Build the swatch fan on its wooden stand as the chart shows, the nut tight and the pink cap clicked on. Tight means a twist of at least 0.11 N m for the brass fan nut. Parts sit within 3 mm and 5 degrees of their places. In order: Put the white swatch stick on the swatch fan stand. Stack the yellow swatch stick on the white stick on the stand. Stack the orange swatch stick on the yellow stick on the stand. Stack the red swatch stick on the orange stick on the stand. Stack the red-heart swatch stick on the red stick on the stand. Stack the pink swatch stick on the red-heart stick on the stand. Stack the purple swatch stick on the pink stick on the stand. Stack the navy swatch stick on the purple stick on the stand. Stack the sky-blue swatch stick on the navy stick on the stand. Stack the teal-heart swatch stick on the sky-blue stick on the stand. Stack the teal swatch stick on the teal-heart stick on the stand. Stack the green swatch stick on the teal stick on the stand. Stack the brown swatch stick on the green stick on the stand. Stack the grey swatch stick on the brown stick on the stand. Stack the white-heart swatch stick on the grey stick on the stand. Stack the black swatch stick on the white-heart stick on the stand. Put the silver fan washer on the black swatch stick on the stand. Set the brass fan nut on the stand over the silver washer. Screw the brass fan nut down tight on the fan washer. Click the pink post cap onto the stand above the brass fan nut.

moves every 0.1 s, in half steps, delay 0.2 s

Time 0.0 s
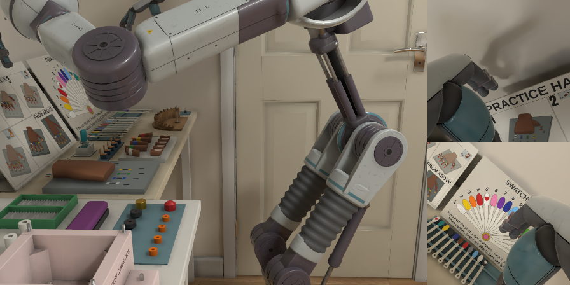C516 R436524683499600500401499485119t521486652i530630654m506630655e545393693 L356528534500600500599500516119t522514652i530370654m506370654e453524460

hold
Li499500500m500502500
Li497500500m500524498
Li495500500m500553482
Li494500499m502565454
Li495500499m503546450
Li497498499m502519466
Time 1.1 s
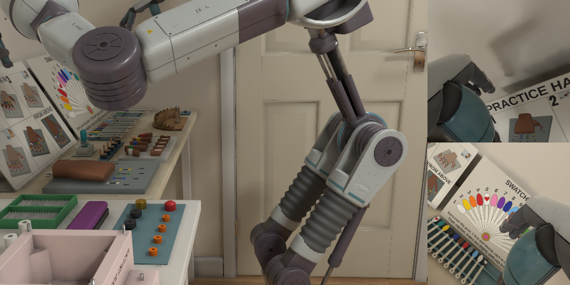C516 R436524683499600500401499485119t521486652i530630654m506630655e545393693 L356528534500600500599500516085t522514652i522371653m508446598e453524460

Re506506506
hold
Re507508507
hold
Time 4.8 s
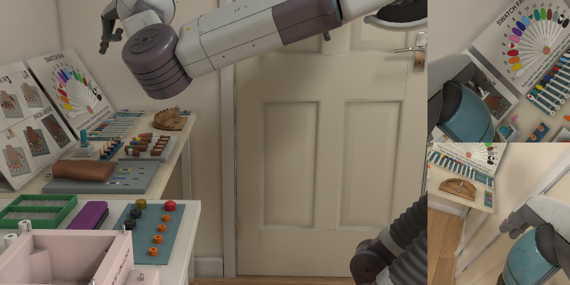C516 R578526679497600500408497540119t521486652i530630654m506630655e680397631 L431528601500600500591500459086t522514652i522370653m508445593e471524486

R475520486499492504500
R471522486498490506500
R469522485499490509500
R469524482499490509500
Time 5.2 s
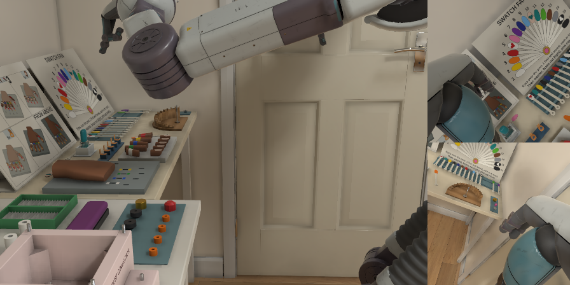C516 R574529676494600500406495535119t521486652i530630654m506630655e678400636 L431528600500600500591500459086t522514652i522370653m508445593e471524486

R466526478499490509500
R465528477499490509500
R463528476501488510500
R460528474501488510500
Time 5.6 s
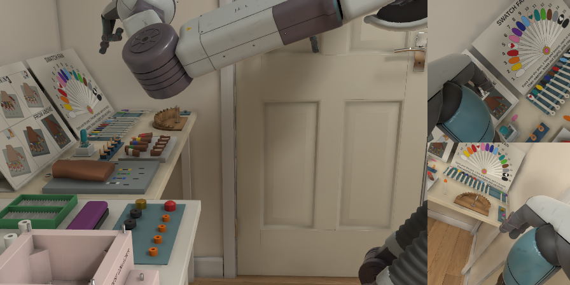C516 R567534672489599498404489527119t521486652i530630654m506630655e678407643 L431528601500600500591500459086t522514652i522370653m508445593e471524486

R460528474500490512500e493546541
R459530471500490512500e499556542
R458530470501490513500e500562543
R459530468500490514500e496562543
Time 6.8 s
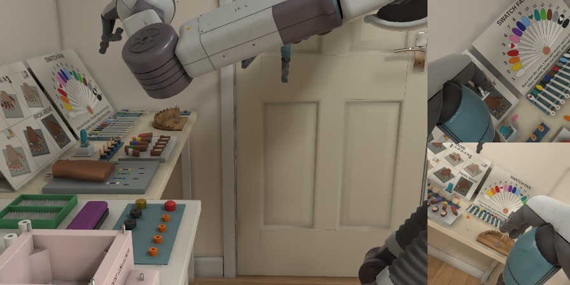C516 R539552652463593495407463507119t521486652i530630654m506630655e673443669 L431528601500600500591500459086t522514652i522370653m508445593e471524486

R464526464501500513500e496592521
R465524463501502513500e495592518
R466524464503502514500e496596514
R468522465504504512500e497602508
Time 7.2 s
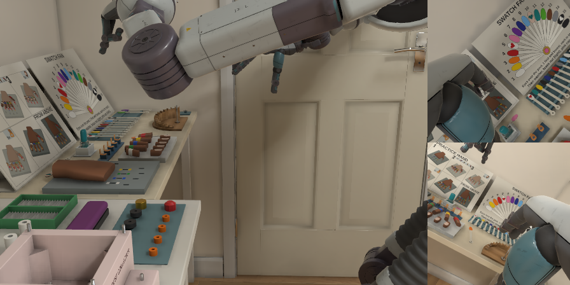C516 R530558644454588495411454505119t521486652i530630654m506630655e671462675 L431528601500600500591500459086t522514652i522370653m508445593e471524486

R471524467502506511500
R472522470502506508500
R474524471503506507500
R476524470503508507500e498602489
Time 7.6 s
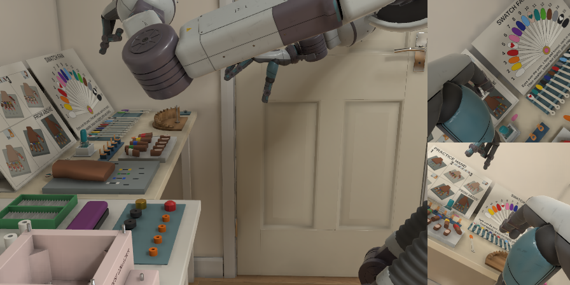C516 R523563637446584498416446507119t521486652i530630654m506630655e670484677 L431528601500600500591500459086t522514652i522370653m508445593e471524486

R481524471501510506500e502604482
R484526473502510504500e503600478
R486526474502510501500e501598472
R488526475502510501500e502596468
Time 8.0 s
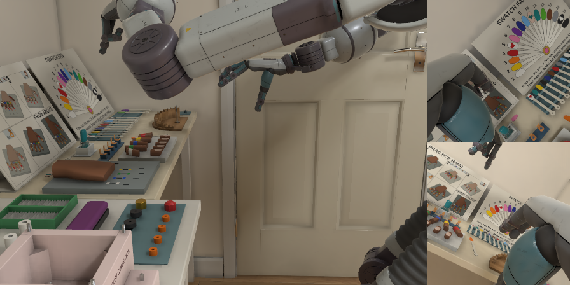C516 R518568631443582503419443511119t521486652i530630654m506630655e670505675 L431528601500600500591500459086t522514652i522370653m508445593e471524486

R492528476501512498500e503596462
R495528475502512497500e504594457
R498528475501510496500e505592453
R500530474500510493500e505590448
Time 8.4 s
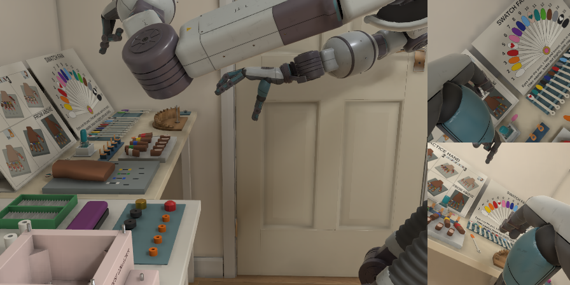C516 R515574626443582508420442517119t521486652i530630654m506630655e670526668 L431528601500600500591500459086t522514652i522370653m508445593e471524486

R502530475500510493500e503586444
R502528475501508491500e503580440
R506532476499508490500e504578436
R509530475498508489500e505574434
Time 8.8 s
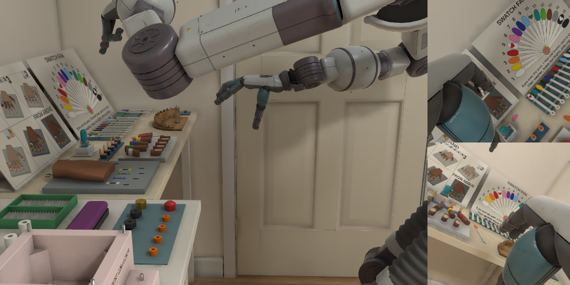C516 R515581621448584512419446523119t521486652i530630654m506630655e671545657 L431528601500600501591500459086t522514652i522370653m508445593e471524486

R511532472499508487500e504570431
R511530472499506487500e503566430
R514532471497504486500e504560428
R516532472495504485500e503558426
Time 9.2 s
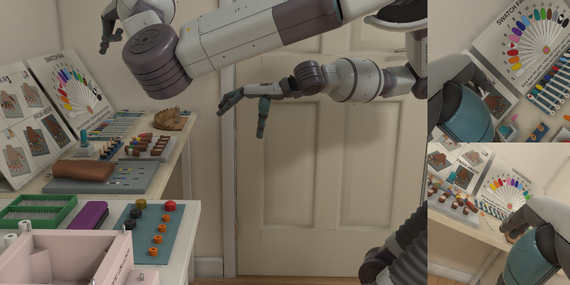C516 R518588615456589514416454528119t521486652i530630654m506630655e672561643 L431528601500600500591500459086t522514652i522370653m508445593e471524486

R517528470495504485500e501552425
R518528469495502485500e501548425
R518526469497500486500e500544426
R518526469495500485500e500540426
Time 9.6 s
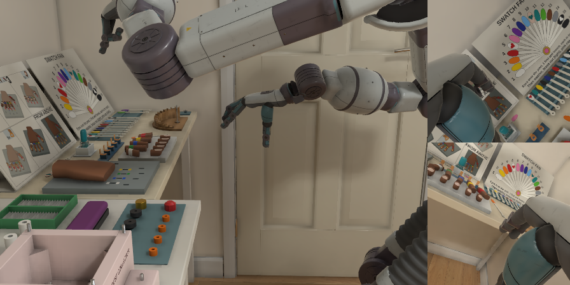C516 R521595609466593512412464532119t521486652i530630654m506630655e673574627 L431528601500600500591500459086t522514652i522370653m508445593e471524486

R518524469494500487500e500536426
R519522467494500487500e499532428
R519522467494498487500e499530428
R518518469494496487500e497526431
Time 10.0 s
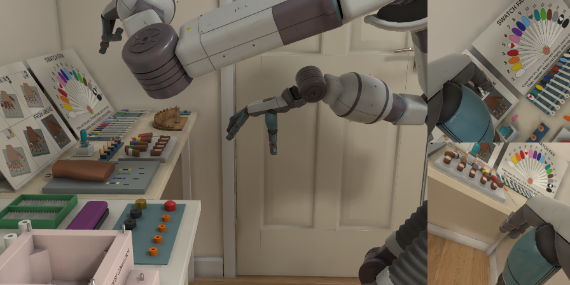C516 R526601602476597509409474533119t521486652i530630654m506630655e674582611 L431528601500600501591500459086t522514652i522370653m508445593e471524486

R518518469494496487500e499522432
R517516470493498488500e498520434
R517514470492496490500e497516438
R517514470495496490500e498514441
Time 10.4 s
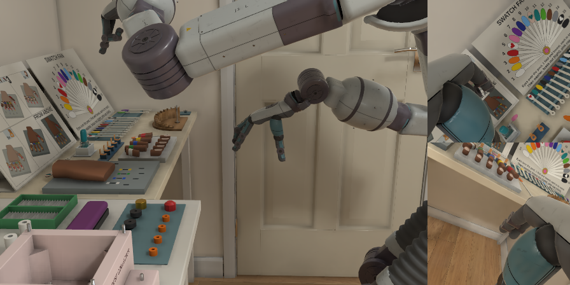C516 R531605595485599504406485531119t521486652i530630654m506630655e674588596 L431528601500600500591500459086t522514652i522370653m508445593e471524486

R516512472494496491500e497512443
R515512474494496491500e496510447
R514510475494496491500e496508452
R514508475495496492500e495506453
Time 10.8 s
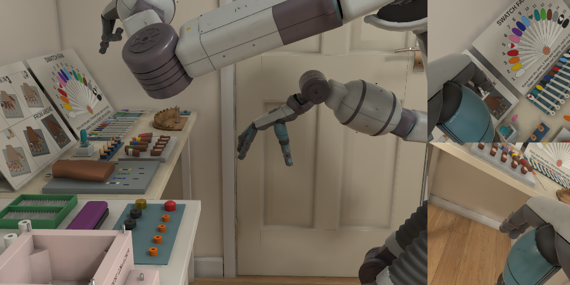C516 R535608588492600499405493529119t521486652i530630654m506630655e673591582 L431528601500600501591500459086t522514652i522370653m508445593e471524486

R513508477494496494500e497506457
R510506480494496494500e496506462
R509504482496496495500e494504465
R508504484496496495500e496502469
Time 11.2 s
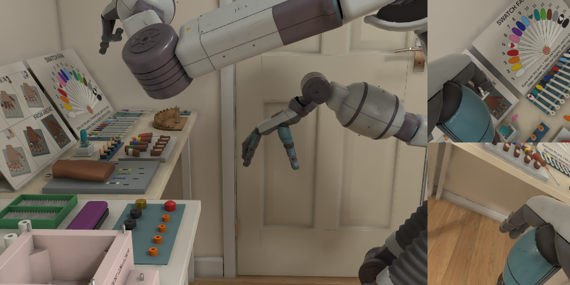C516 R538611582498600494404499526119t521486652i530630654m506630655e673592572 L431528601500600500591500459086t522514652i522370653m508445593e471524486

R507504486e499502473
R506502487497498498500e498500477
R508504488497498498500e499500480
R504502493497498498500e497500486
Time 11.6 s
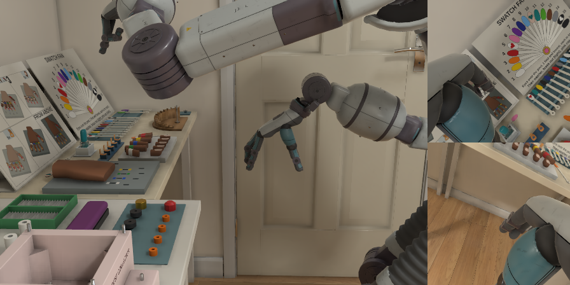C516 R540611579501600492403503524119t521486652i530630654m506630655e672593566 L431528601500600501591500459086t522514652i522370653m508445593e471524486

R503502495e497502491
Re497500493
R501500498
hold
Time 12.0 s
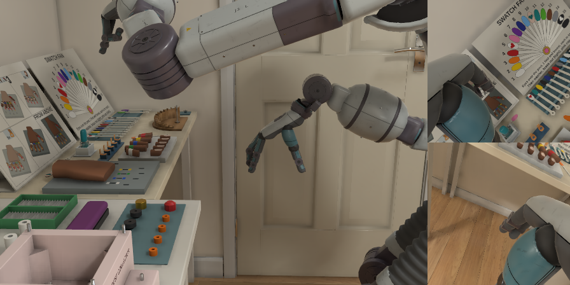C516 R541612577502599489403505522119t521486652i530630654m506630655e672593562 L431528601500600500591500459086t522514652i522370653m508445593e471524486

hold
hold
R500502500501498498500
R508518498499498494500t500503501i500497501m500496500e509496527 L498500496t500497501i500504501
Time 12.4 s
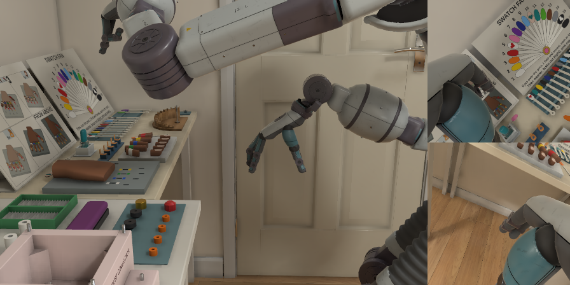C516 R541612577502599489403505522119t521486652i530630654m506630655e672592562 L431528601500600500591500459086t522514652i522370653m508445593e471524486

R517538496498500492500t500507501i500493501m500493500e523490546 L495502492500502500500t500493501i500507502
R528558494499500487500t500510501i500490501m500490500e527488532 L494504491500504500500t500490501i500509501
R535570494498500484500t500510500i500490500m500490500e526490507 L493504488500504500500t500490500i500510500
R540582493498502482500t500510500i500491500m500489500e525490495 L490504482500506500500t500490500i500510500
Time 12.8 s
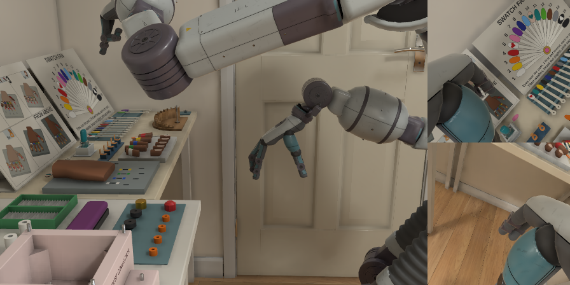C516 R544618576507599489403509522112t522492653i530623655m506625654e674592567 L431528600500600500591500458077t522508653i522376654m508445593e471524485

R544590491499502480500t500510500i500491500m500489500e522490493 L488506478500506500500t500490500i500509500
R544592491499500480500t500510500i500490500m500489500e516492494 L485506476500508500500t500490500i500510500
R544592491497498479500t500511500i500490500m500490500e513492494 L481508474500508500500t500491499i500510496
R550590489497500479500t500511500i500490500m500490500e513492494 L479508470500508500500t500490493i500510491
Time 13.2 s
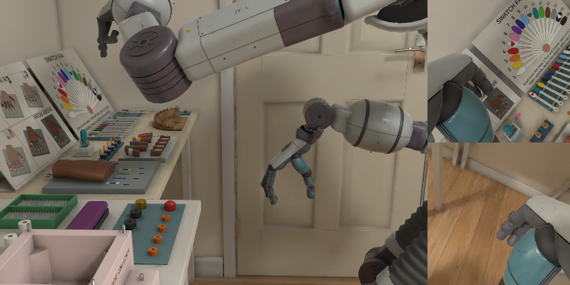C516 R553636575521597488405523522085t522505653i530611655m506610654e680589567 L428529596500600500589500454057t522495653i522390655m508445593e471525481

R554588487499500480500t500510500i500490500m500490500e514492493 L479508467500510500500t502488485i502509486
R562584485499498480500t500510500i500489500m500489500 L477512461500512500500t502490483i503509485
R566576483499498480500t500509500i500489500m500489500 L475510458500512500500t501494487i502509490
R570574481499498480500t500509500i500495500m500495500 L472514455500514500500t500494494i501509496
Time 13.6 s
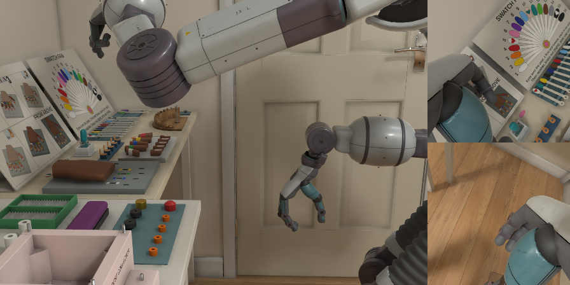C516 R565655572536592486410538521059t522518653i530597655m506597655e682588566 L424531589500600500585500447034t523480642i523405642m508445593e470526474

R571572479498498482500t500502500i500495500m500495500 L470514454501516498500t500492498i501509499
R571572479498498482500t500503500 L468516450501516498500t500491500i501510500
R571570479498498482500t500501500m500499500 L467518445500516500500t500493500i501510500
R561562483498498482500t500509498i500494498m500497499 L463522443500518500500t500494500i500505500
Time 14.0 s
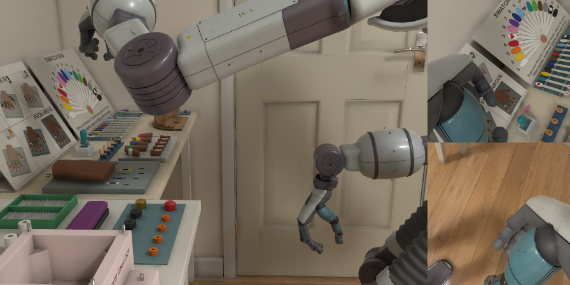C516 R581671568549586485416551519042t522526653i530588655m506588655e687585565 L418534579500600500579500438020t524471633i526417635m508445593e471527464

R552552486498498484500t500502500i500500499m500499500 L462524442500522500500t500493500i500505500
R541540488499498490500i500502500 L461532439500524500500t500492500i500503500e509500442
R530530491500498493500i500503501m500501501 L461534439500524500500t500502499
R515516495m500501500 L461536439501524498500t501497497i501508497m500500497
